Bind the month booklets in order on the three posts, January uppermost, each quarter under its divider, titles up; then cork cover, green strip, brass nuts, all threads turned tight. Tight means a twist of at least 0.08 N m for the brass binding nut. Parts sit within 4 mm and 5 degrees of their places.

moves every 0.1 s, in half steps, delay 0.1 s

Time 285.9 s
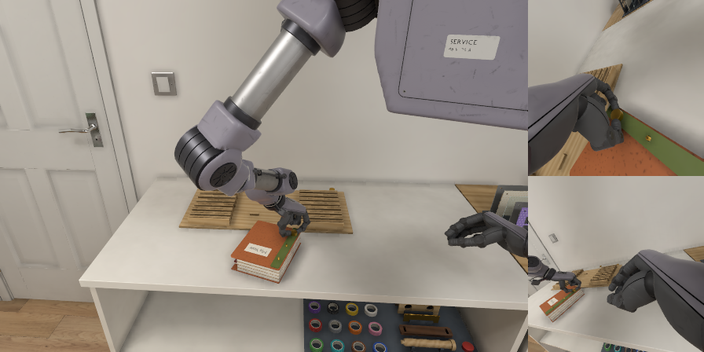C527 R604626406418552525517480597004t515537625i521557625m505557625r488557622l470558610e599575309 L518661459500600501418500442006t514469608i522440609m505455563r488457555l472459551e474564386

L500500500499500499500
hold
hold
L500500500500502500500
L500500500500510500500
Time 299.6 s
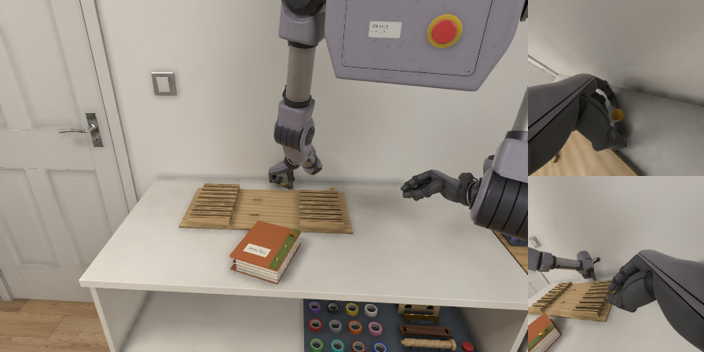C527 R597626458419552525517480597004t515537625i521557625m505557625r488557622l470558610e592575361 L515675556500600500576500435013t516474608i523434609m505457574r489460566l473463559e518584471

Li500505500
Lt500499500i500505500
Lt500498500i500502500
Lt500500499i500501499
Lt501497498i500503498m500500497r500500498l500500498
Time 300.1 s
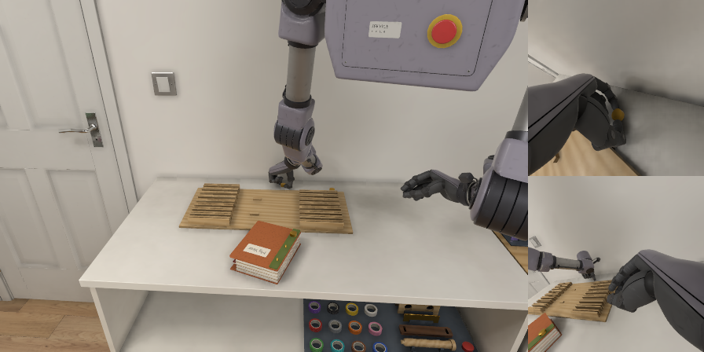C527 R597626458419552525517480597004t515537625i521557625m505557625r488557622l470558610e592575361 L515675556500600500576500435008t516471608i522439610m505457574r489460566l473463559e518584471

Lt501494498i500506497r500500497
Lm500500497l500500497
Lt500493498i499507497m500500497r500500497
L500496500m500500497r500500497l500500498
L501484496500496500500t501493498m500500497l500500498
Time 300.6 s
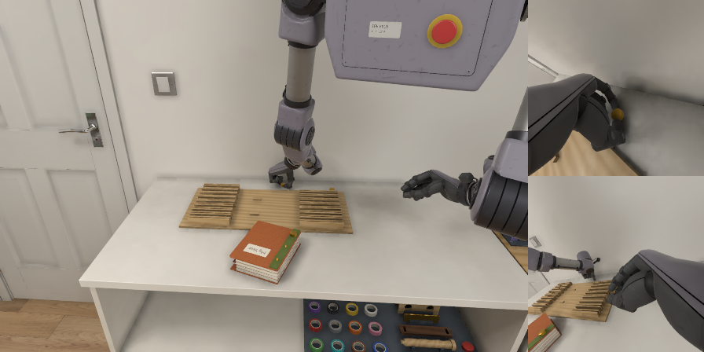C527 R597626458419552525517480597004t515537625i521557625m505557625r488557622l470558610e592575361 L515675555500600500576500435007t515470608i522440609m505457570r489460562l473463556e518584471

L498470487500488500500m500500497r500500497l500500498
L499462466500472500500
L499458442499456501500m500500497r500499497l500499498
L500458424499442501500
L498460414500436500500
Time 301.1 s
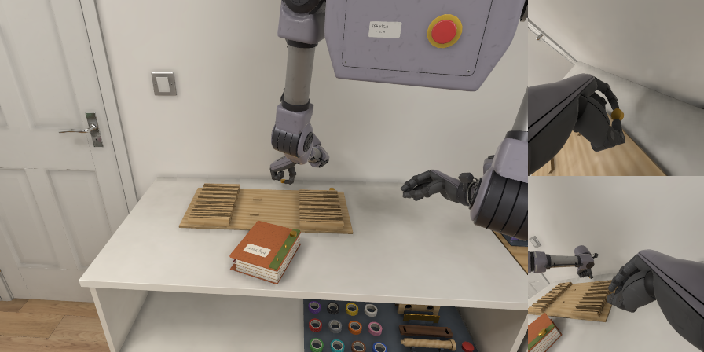C527 R597626458419552525517480597004t515537625i521557625m505557625r488557622l470558610e592575361 L514666546500600500590500456007t515470608i522440609m505457566r488459558l473462553e516586463

L498462408500434500500m500499498r500499499l500499498
L498466408499432501500
L498468408499432501500
L498472408497434500500
L498478414497440500500
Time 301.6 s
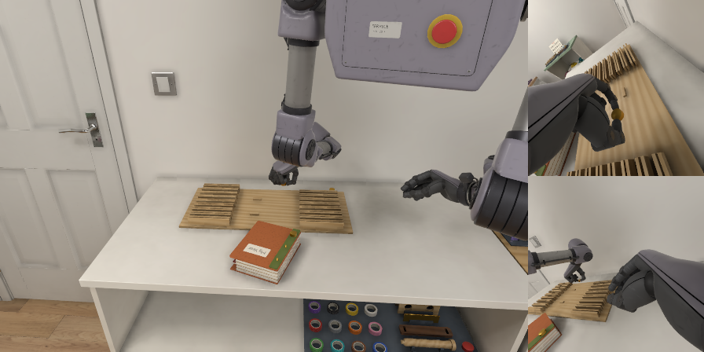C527 R597626458419552525517480597004t515537625i521557625m505557625r488557622l470558610e592575361 L514656521500600501599500517007t515470608i522440609m505456563r488458557l472461551e516586451

L498484428499448501500
L499496448499462501500
L499504466497476500500
L498504485
hold
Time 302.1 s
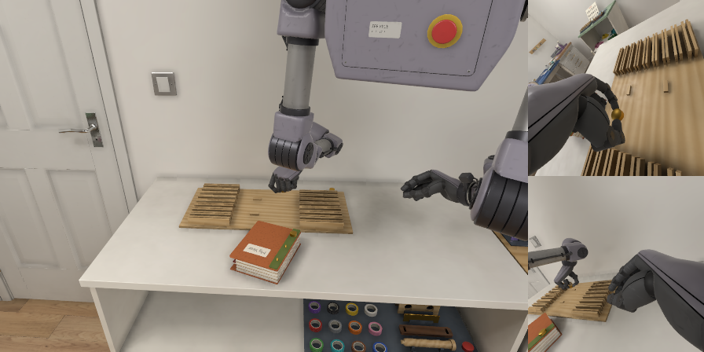C527 R597626458419552525517480597004t515537625i521557625m505557625r488557622l470558610e592575361 L514653506500600500586500551007t515470608i522440609m505456563r488458557l472461551e514586444

hold
hold
B497497502
B490490510
L501502496 B481480520
B472470530
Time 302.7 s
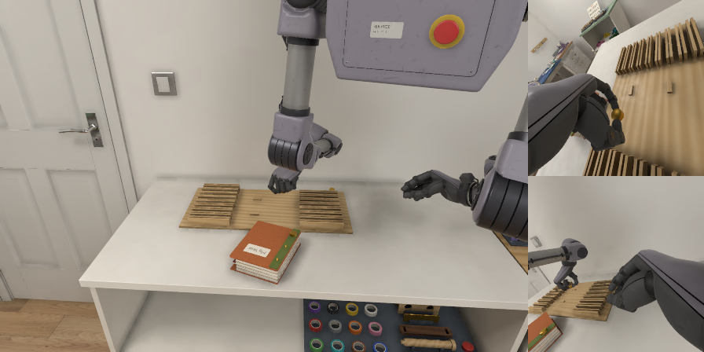C527 R597626457418552524516480597004t515537625i521557625m505557625r488557622l470558610e593575359 L513653504500600500585500552007t515470608i522440609m505456563r488458557l472461551e514586441

B465463537
B460457542
B460456543
B461457543
B464461539
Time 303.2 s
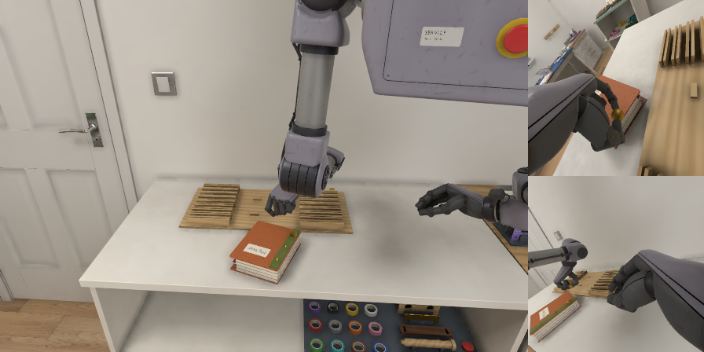C527 R599626434416552512502481598004t515537625i521557625m505557625r488557622l470558610e609575338 L510654469500600500577500563007t515470608i522440609m505456563r488458557l472461551e520586408

B470468532
B479478523
B488488513
hold
hold
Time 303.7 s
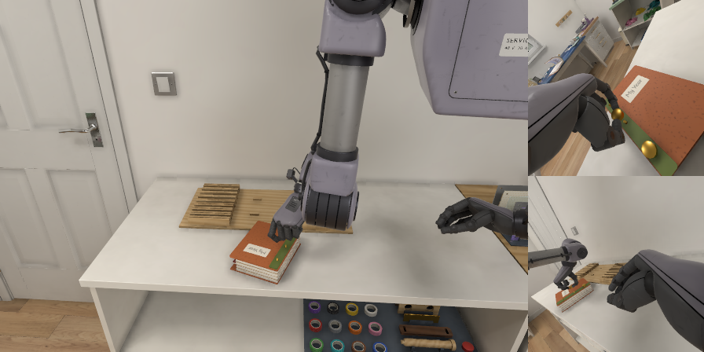C527 R604626417415552503492481598004t515537625i521557625m505557625r488557622l470558610e624575322 L512654442500600500570500571007t515470608i522440609m505456563r488458557l472461551e528586382

hold
hold
hold
hold
L503506500
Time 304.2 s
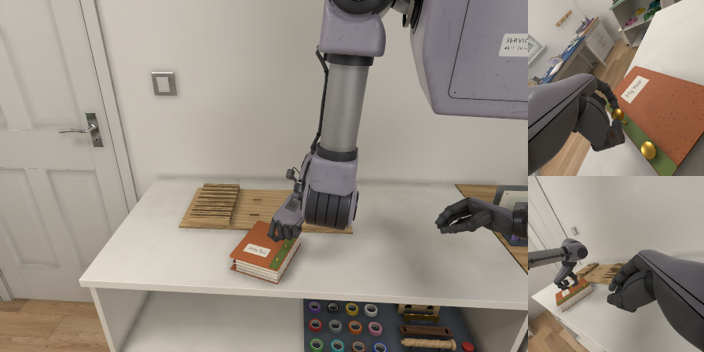C527 R604626418415552503492480598004t515537625i521557625m505557625r488557622l470558610e624575323 L511654443500600500570501571007t515470608i522440609m505456563r488458557l472461551e527586383

L504514498500498500500
L507518498
L507516498
L504514498501500499500
L501512501
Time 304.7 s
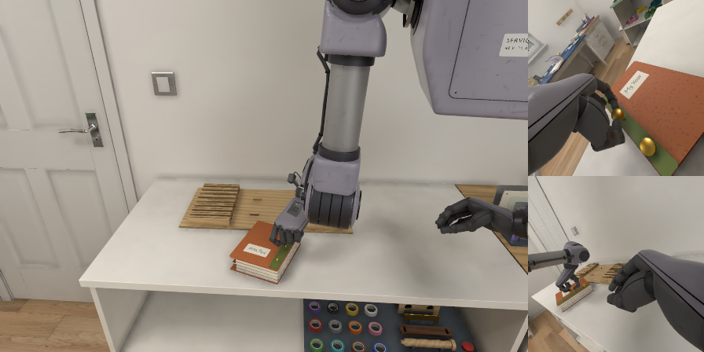C527 R604626418415552503492480598004t515537625i521557625m505557625r488557622l470558610e624575323 L513658442500600500570500572007t515470608i522440609m505456563r488458557l472461551e529586383

L500510500
L500506500
L500506500
L499506501
hold
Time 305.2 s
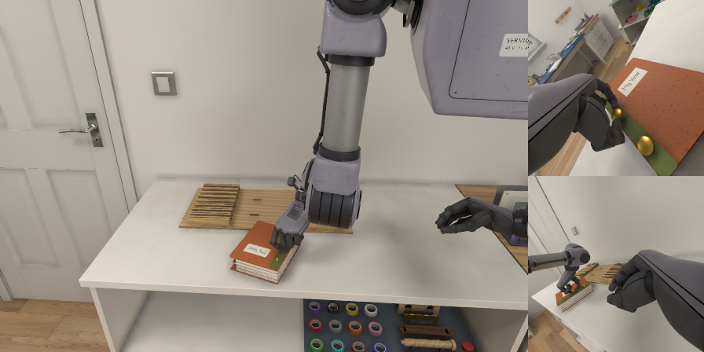C527 R604626417415552503492480598004t515537625i521557625m505557625r488557622l470558610e624575323 L513660443500600500570500572007t515470608i522440609m505456563r488458557l472461551e529586384

hold
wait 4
L500500503t503493498i499508497m500499499r500499499l500499500
hold
hold
hold
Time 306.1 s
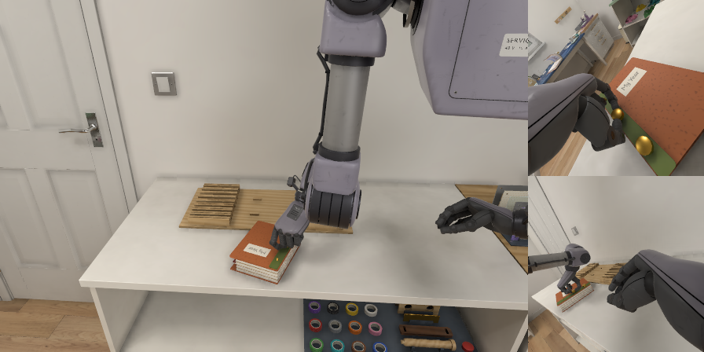C527 R604626417415552503492480598004t515537625i521557625m505557625r488557622l470558610e624575323 L513660443500600500570500572007t516470608i522440610m505455563r488457556l472460551e529586384

L500500500
L501498499
L501500499
hold
hold
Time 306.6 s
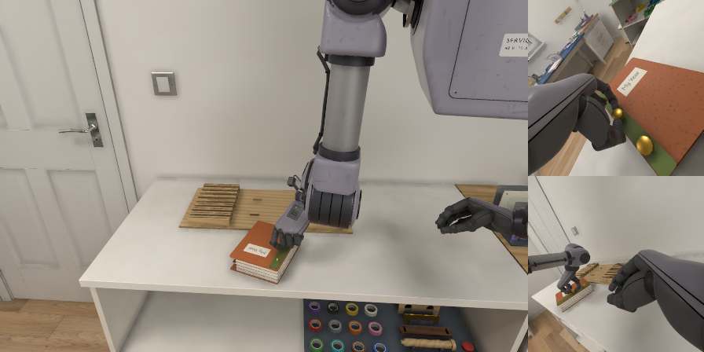C527 R604626417415552503492480598004t515537625i521557625m505557625r488557622l470558610e624575323 L513660443500600500570500572008t516470608i522440610m505455562r488457556l472460551e529586384

hold
L500502500
L500506500
L500508500500506500500t501492497i499509495
L500506500500520500500
L499504499500542500500
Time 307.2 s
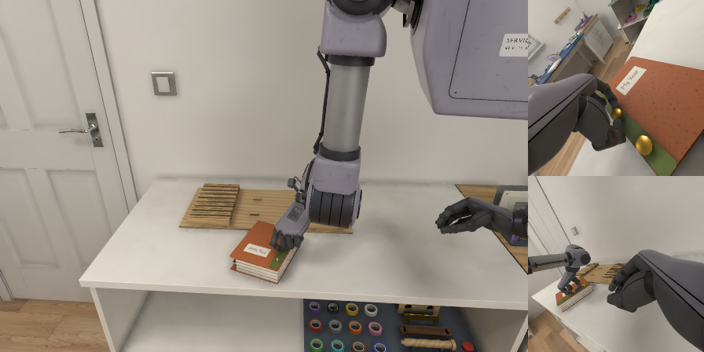C527 R604626418415552503492480598004t515537625i521557625m505557625r488557622l470558610e624575323 L513661443500600500571500571007t516470608i522441610m505455562r488457556l472460551e530586384

L497502500500566500500
L499502499500564500500
L500502500500532500500
hold
hold
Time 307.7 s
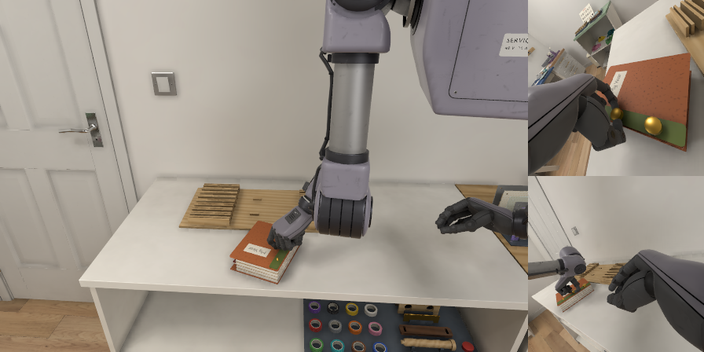C527 R604626417415552503492480598004t515537625i521557625m505557625r488557622l470558610e624575323 L512662442500600499594500534007t516470608i522441609m505455562r488457556l472460551e532585375

hold
L500500500500520500500
L500500500500546500500
L500502500500572500500
L499502501501592499500
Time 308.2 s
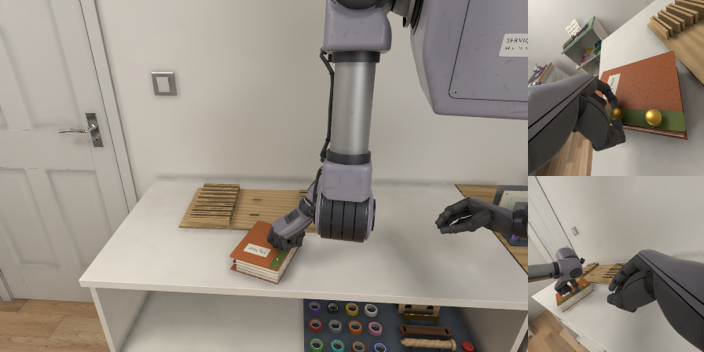C527 R604626418415552503492480598004t515537625i521557625m505557625r488557622l470558610e624575323 L512662443500600499600500504007t516470608i522441609m505455562r488457556l472460551e531583368

L499502501501606499500
L499502501503610500500
L499500501503608500500
L499500501501606499500
L500502500500604500500
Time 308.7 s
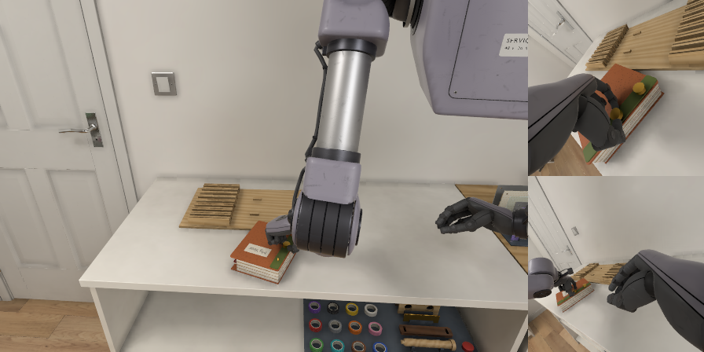C527 R604626418415552503492480598004t515537625i521557625m505557625r488557622l470558610e624575323 L511662443500600500565500424007t516470608i522441609m505455562r488457556l472460551e521577354

L501502501501598499500
L501500501500588497500
L500500500501576499500
L500502500500572500500
L500502500499570501500
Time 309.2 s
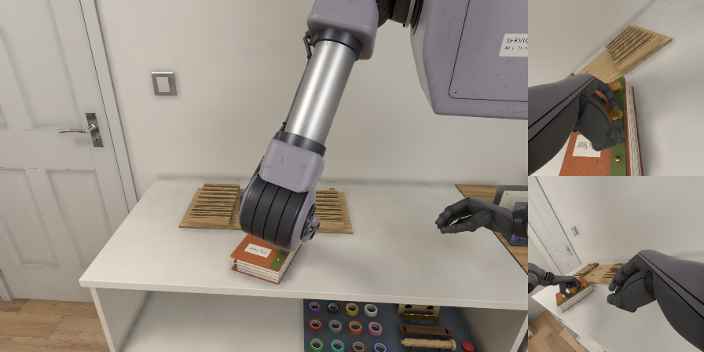C527 R604626418415552503492480598004t515537625i521557625m505557625r488557622l470558610e624575323 L512662444500600500481500402007t516470608i522441609m505455562r488457556l472460551e500569353

L500502500499572499500
L500502500499580499500
L501500499497586500500
L503500497497596500500t500493498i499508497
L503502497499604499500
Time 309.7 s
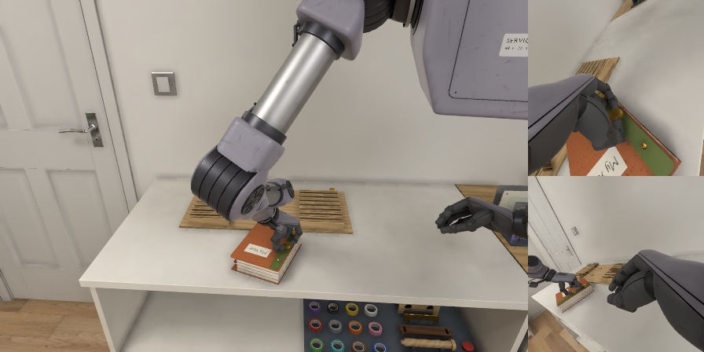C527 R604626418415552503492480598004t515537625i521557625m505557625r488557622l470558610e624575323 L512662445499600500418500442007t516469608i522441609m505455562r488457556l472460551e482565368

L500502497499608499500
L501500496497610500500
L501502496497608500500
L500502497497606500500
L498502496497608500500
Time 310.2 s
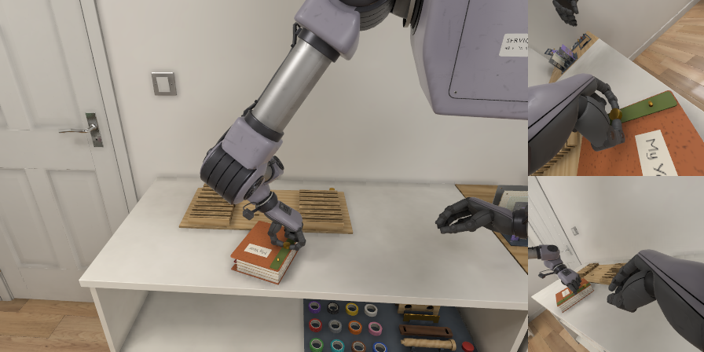C527 R604626418415552503492480598004t515537625i521557625m505557625r488557622l470558610e624575323 L513662444500600501404500528007t515469608i522441609m505455562r488457556l472460551e485570384

L498502496497608503500
L498500496497588503500
L497500497497566503500
L497500497497540503500
L499500499
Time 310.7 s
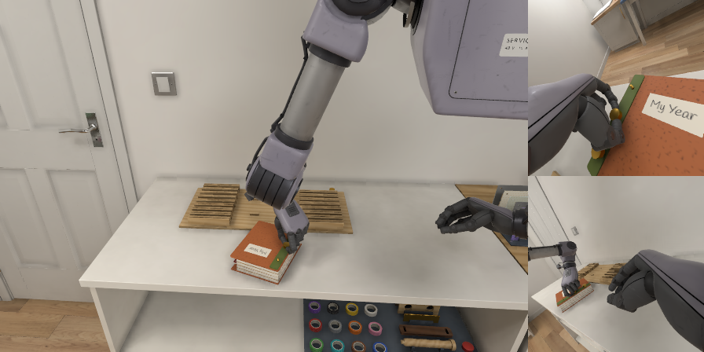C527 R604626418415553503492480598004t515537625i521557625m505557625r488557622l470558610e624575323 L514662443501600500453500588007t515470608i522441609m505455562r488457556l472460551e503581394

hold
hold
Lt502494498i500507497
L497498500501500501500t501497499i500503499
L499496501501498501500t500501500i500499500
L499492501503494500500
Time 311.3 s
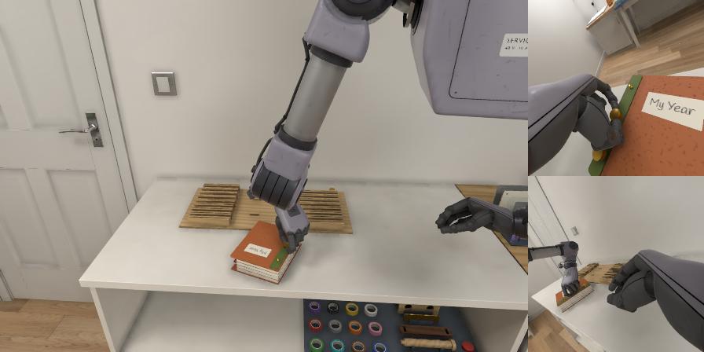C527 R604626418415552503492480598004t515537625i521557625m505557625r488557622l470558610e624575323 L514662443500600500456500590007t515470608i522441610m505455562r488457556l472460551e505581395

L499492501501478499500t500501500
L499494501500456500500i500500499
L499496501500428500500t500502499i500499499
L499498504501406499500t501506500i501493499m500501502r500501502l500501502
L497498503500392497500t501507500i501490499m500502507r500501505l500501504
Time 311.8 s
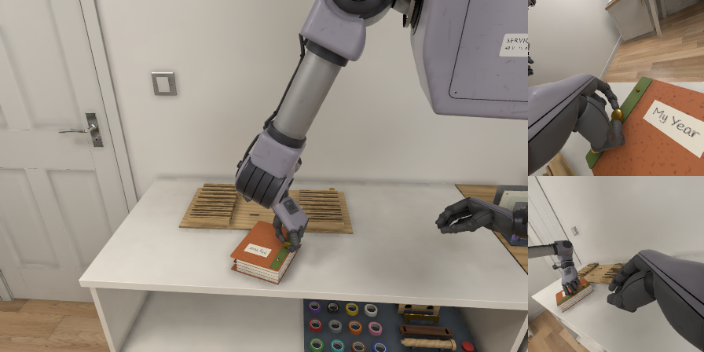C527 R604626418415552503492480598004t515537625i521557625m505557625r488557622l470558610e624575323 L513660444499600501430499571011t514472608i522438610m505455562r488457556l472460551e496578391

L497498503500392497500t501504500m500502507r500501505l501502505
L499500501501392499500t501500500i500497500m500501507r500501505l500502505
L499500501503394497500t500499500m500500505r500501505l500501504
L497500500503390497500t500499500i500501501m500500504r500501505l500500503
L496500499501394499500r500501503
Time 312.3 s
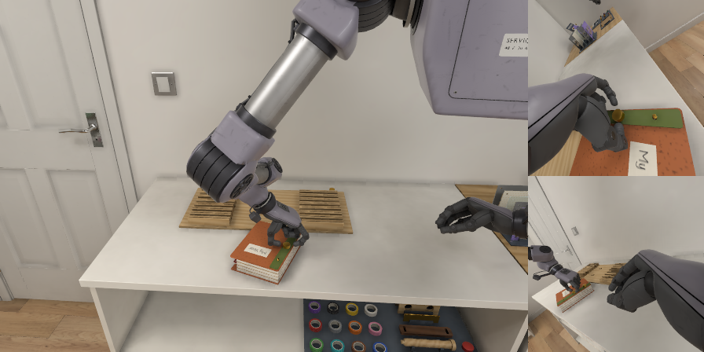C527 R604626417415552503492480598004t515537625i521557625m505557625r488557622l470558610e624575323 L512660445499600500405499468019t516477608i523430609m505457572r489459563l473462558e479564373

L499500499503400500500r500501502l500500501
L499500499503406500500m500500501
L499500499503416500500
L499500499503424500500
L501500499501428501500
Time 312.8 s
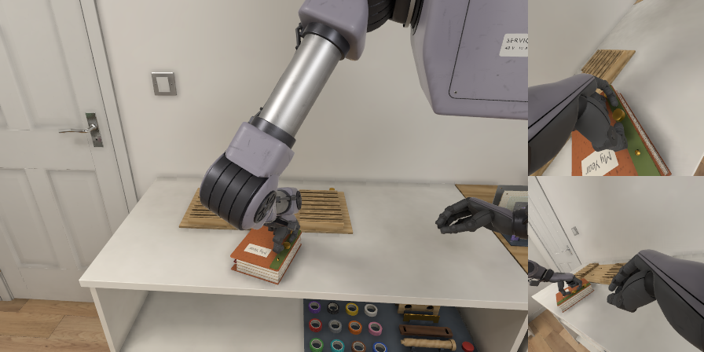C527 R604626417415552503492480598004t515537625i521557625m505557625r488557622l470558610e624575323 L511660444500600499457500410018t516477608i523430610m505457574r489460566l473462559e491566357

L501500499501426501500
L501500499503426503500
L503502497501416501500
L503502497501404501500
L501500499501396501500
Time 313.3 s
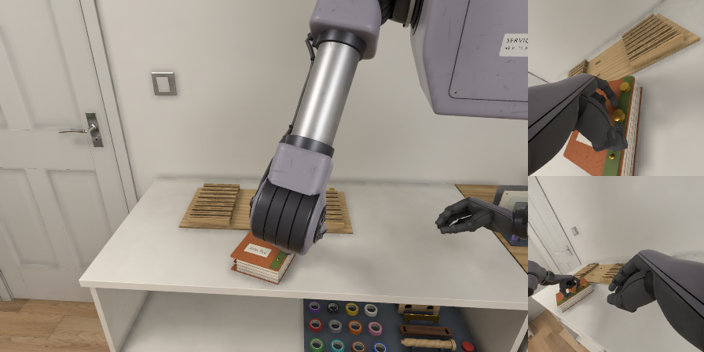C527 R604626417415552503492480598004t515537625i521557625m505557625r488557622l470558610e624575323 L511660444501600500526500403018t516477608i523430610m505457574r489460566l473462559e509571350

L501500499501392501500
L500500497500394500500
L503500497500390500500
L503500497497390500500
L504500498497392500500
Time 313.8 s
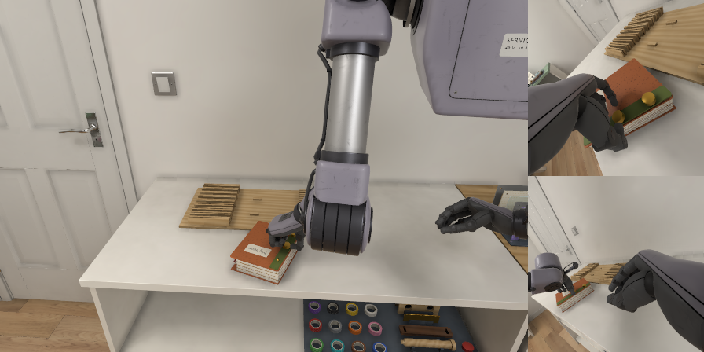C527 R604626417415552503492480598004t515537625i521557625m505557625r488557622l470558610e624575323 L511660443501600502595500470018t516477608i523430610m505457574r489460566l473462559e528580359

L506500500497392500500
L506500500497394500500
L504498501497414500500
L503498500496438499500
L503500497497464497500
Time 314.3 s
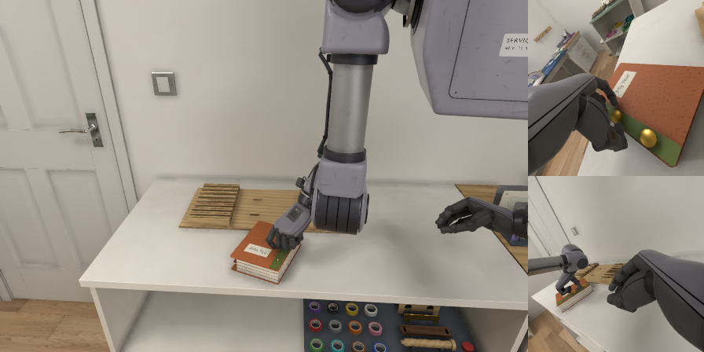C527 R604626418415552503492480598004t515537625i521557625m505557625r488557622l470558610e624575323 L512660443499600502580499560018t516477608i523430610m505457574r489460566l473462559e531586380

hold
L500502500499498499500
hold
Lt500499500i500502500
L501502499t500496500i500505500
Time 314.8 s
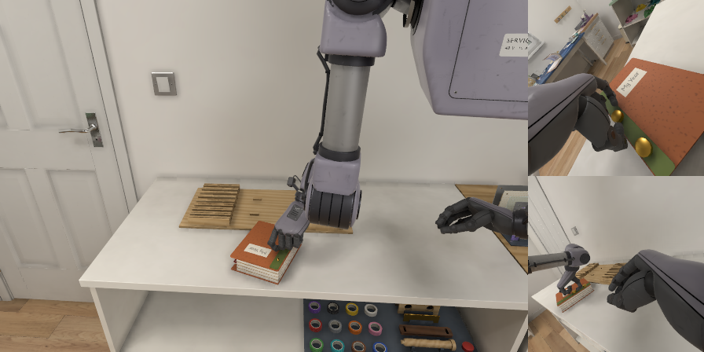C527 R604626418415552503492480598004t515537625i521557625m505557625r488557622l470558610e624575323 L513660443500600501569499572018t516477608i523430610m505457574r489460566l473462559e529586384

L503504500
Li500505500
L503502500t500498500i500505500
Li500505500
Lt500498500i500505500
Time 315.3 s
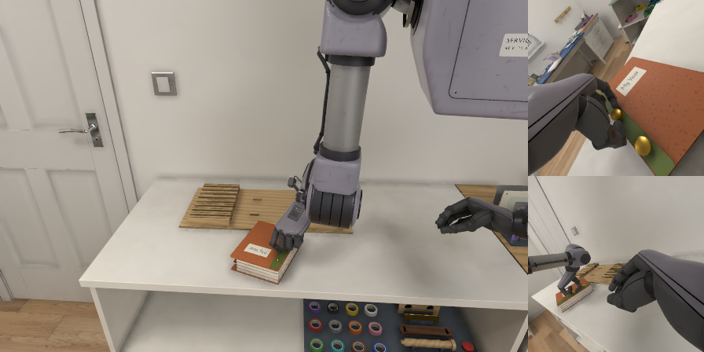C527 R604626418415552503492480598004t515537625i521557625m505557625r488557622l470558610e624575323 L513661442500600500570500572010t516472608i522437610m505457574r489460566l473462559e530586384

Lt500497500i500500499
Lt500496500
Lt500497499i499505498m500500499r500500499
Lt501494497i499510496m500500497r500500497l500500498
hold
L500500500500504500500t501497498i500506497m500500497r500500497l500500497
L501500501500518500500m500500497r500500497
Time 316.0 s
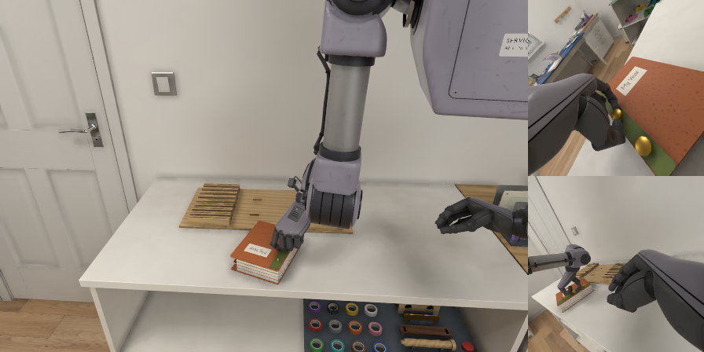C527 R604626417415552503492480598004t515537625i521557625m505557625r488557622l470558610e624575323 L513661442500600500570500571007t516470608i522440610m505457571r489460563l473462557e530586384

L499500501500538500500m500500497l500500498
L499500501500568500500t500495498i499506497m500500497r500500497l500500498
L499500501500592500500t500494498i499507496m500500497r500500497l500500498
L497500500500602500500t500493498i499509496m500500497l500499498
L499500501501602501500t501492497i499510495m500500497r500499498l500499498
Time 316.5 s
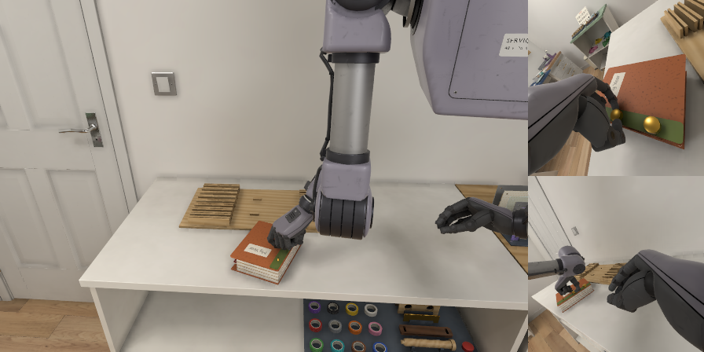C527 R604626417415552503492480598004t515537625i521557625m505557625r488557622l470558610e624575323 L512661443501600499597499523007t516470607i522440609m505457567r489460559l473462554e532585374

L499500501501606501500t501490497i499511495m500500497r500499498l500499498
L499500501501606499500t502489496i499512494m500499498l500499498
L499500501501606499500r500499499
L499500501501606499500m500499499l500499499
L500500503501606499500m500499499r500498499l500499499
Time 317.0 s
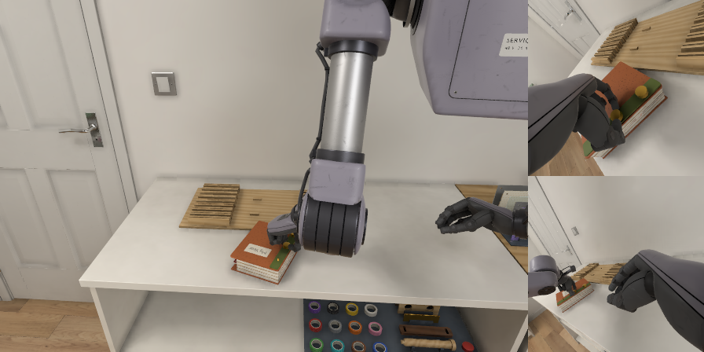C527 R604626417415552503492480598004t515537625i521557625m505557625r488557622l470558610e624575323 L512661443500600499573500432007t515470608i522440610m505456563r488459557l472461552e523578355

L500500503501606499500
L501500501501592499500
L501500501501582499500
L500500503501574499500
L500500503500572500500
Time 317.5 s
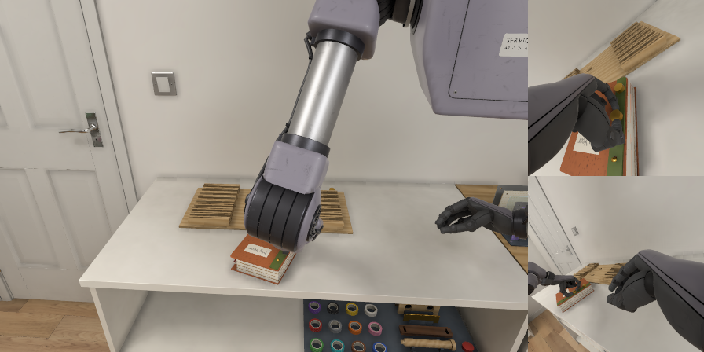C527 R604626417415552503492480598004t515537625i521557625m505557625r488557622l470558610e624575323 L512661444500600500495500400008t515470608i522440610m505455563r488457556l472460551e505570351

L500502503499574501500
L501502501499578499500
L501500501499584499500
L503498503499590499500
L503498503499598499500
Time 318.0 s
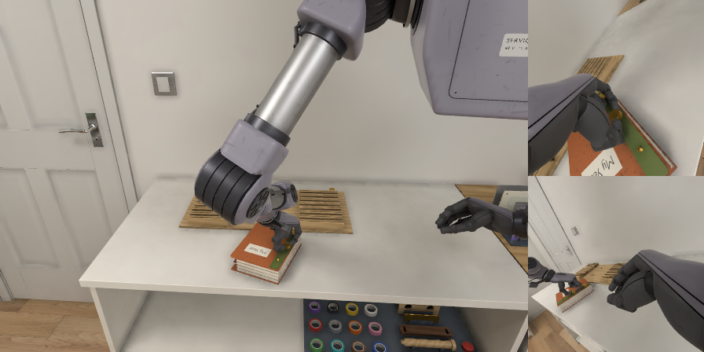C527 R604626417415552503492480598004t515537625i521557625m505557625r488557622l470558610e624575323 L513661444499600500423500436007t515470607i522442609m505455563r488457556l472460551e483565366

L504498501499602499500
L504498501499604499500
L503498500499606499500
L503498500497606500500
L503498500497606500500
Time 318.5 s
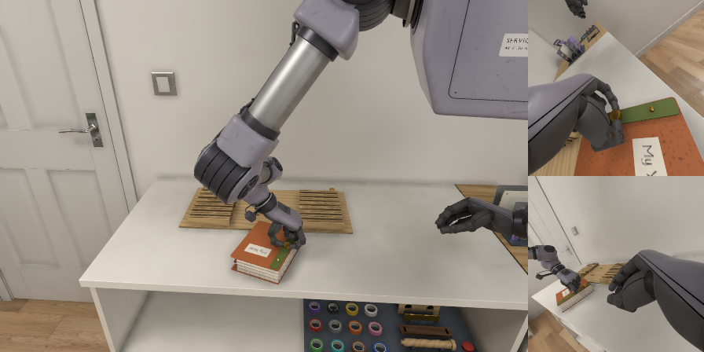C527 R604626417415552503492480598004t515537625i521557625m505557625r488557622l470558610e624575323 L513661444500600501403500526007t515470608i522442609m505455563r488457556l472460551e486571385

L503498500497602500500
L503498500496582502500
L503498500497558503500
L500498500497532503500
L500498500
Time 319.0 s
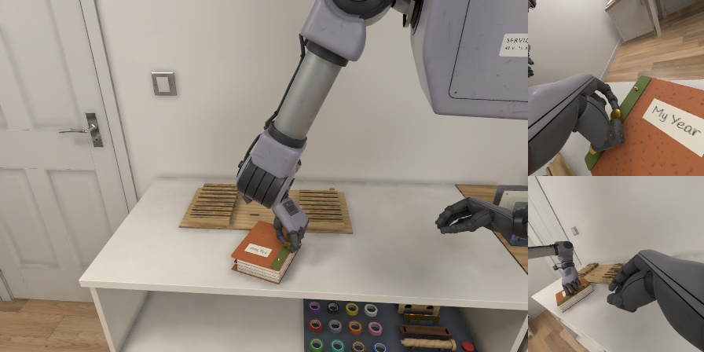C527 R604626417415552503492480598004t515537625i521557625m505557625r488557622l470558610e624575323 L514661444501600501439500579007t515470608i522442610m505455563r488457556l472460551e499579393

L500498500499502501500
Lt502493497i499507496
Lt502496499i500504498
Lt502497499i500503498
Lt500498499i500501499
Lt499500500i500501500
L500498500500498500500i500500499
L500496500500494500500t500501500
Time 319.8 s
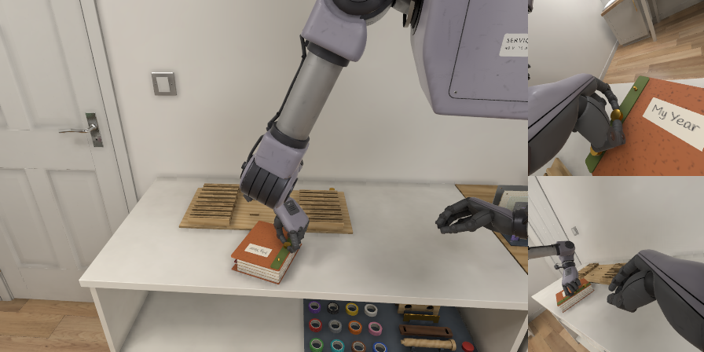C527 R604626418415552503492480598004t515537625i521557625m505557625r488557622l470558610e624575323 L514661444501600500440500580009t515472608i522440610m505455563r488457556l472460551e500580394

L500496500500478500500i500499499
L499496501500458500500t500503500i500498500
L496498502500430500500t500507499i501491500m500501503r500501503l500501502
L499498501500408500500t500507501i501490500m500501506r500501505l500501504
L499498501500398500500t501503500i501493500m500500507r500501505l500501504
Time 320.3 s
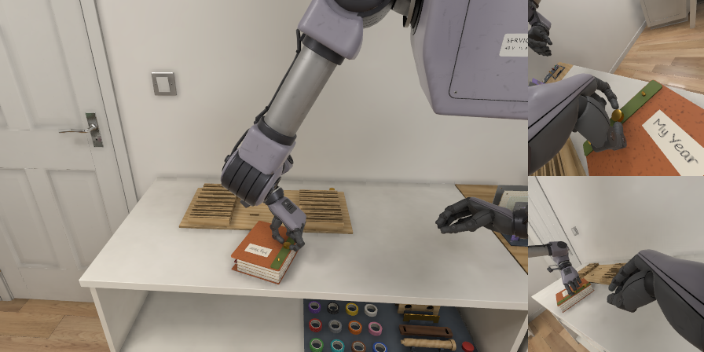C527 R604626418415552503492480598004t515537625i521557625m505557625r488557622l470558610e624575323 L514660444500600500409500542019t515478608i523432610m505456565r488458558l472461552e489573388

L499498501500394500500t500499500i500498500m500500506r500501505l500501505
L496500502501394499500m500500506r500501505l500501504
L494500500503396500500t500498500r500501504l500501504
L496500499503394500500r500501503
L499500499503396500500
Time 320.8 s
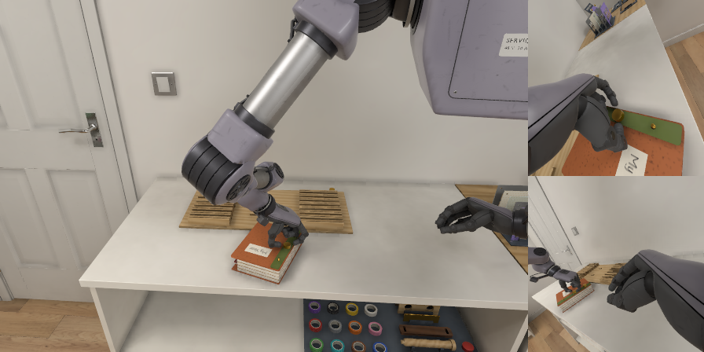C527 R604626418415552503492480598004t515537625i521557625m505557625r488557622l470558610e624575323 L513660445499600499410499456019t515477608i523430610m505456573r489459565l473462558e480565374

L499500499503406500500
L499500499503412500500
L499500499501418501500
L500500497501422501500
L501500499503424503500
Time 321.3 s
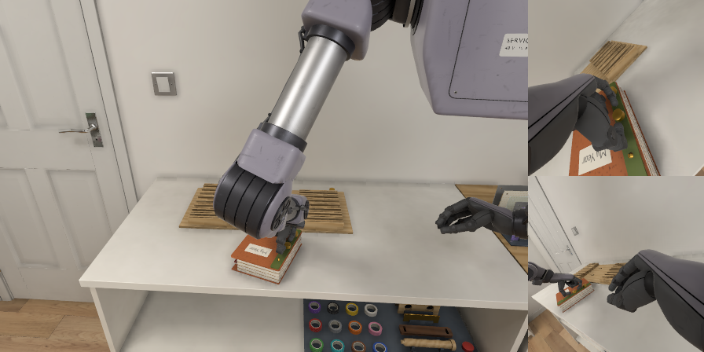C527 R604626417415552503492480598004t515537625i521557625m505557625r488557622l470558610e624575323 L512660444501600499472499404019t515477608i523430610m505456574r489460566l473462559e494567355

L500500497503422503500
L501502499501418501500
L501502499501408501500
L500500497500398503500
L503498497500394503500
